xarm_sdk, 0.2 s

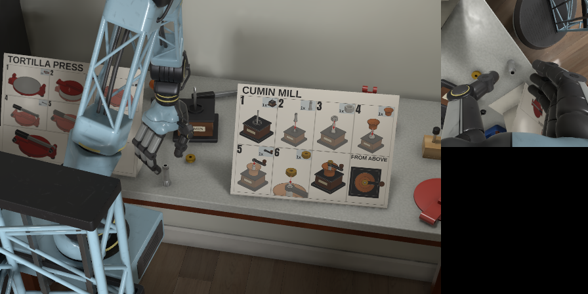R 441 -9 104, -9 6 -99, -83 55 10, 64, tips 0 -45 176, 30 43 178, 0 43 178, -30 43 178. Camera -782 -582 1237, 73 25 -63, 32 -95 0
arm.set_servo_cartesian([440.7, -9.2, 103.7, 174.0, 0.2, -123.8])
arm.set_gripper_position(359)
arm.move_thumb(0.0, -44.7, 175.8)
arm.move_index(30.3, 42.9, 177.8)
arm.move_middle(0.0, 43.0, 178.4)
arm.move_ring(-30.3, 42.9, 178.0)

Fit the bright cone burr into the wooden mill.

arm.set_servo_cartesian([443.3, -8.4, 93.1, 174.0, 0.2, -123.8])
arm.set_gripper_position(314)
arm.move_thumb(0.0, -39.2, 175.8)
arm.move_index(30.3, 38.0, 177.8)
arm.move_middle(0.0, 37.5, 177.4)
arm.move_ring(-30.3, 37.9, 178.0)
